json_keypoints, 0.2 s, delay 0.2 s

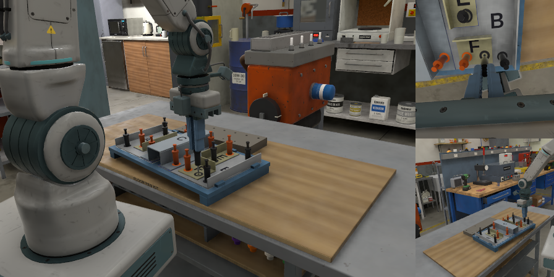R 341 -84 981, 0 1 -100, -33 -95 -1, 7. Camera -271 -437 1254, 83 44 -35, 45 -89 -5
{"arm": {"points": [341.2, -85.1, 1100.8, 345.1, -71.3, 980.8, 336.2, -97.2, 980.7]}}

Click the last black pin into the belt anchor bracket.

{"arm": {"points": [341.4, -85.0, 1090.1, 344.2, -74.7, 970.1, 337.7, -93.6, 970.0]}}
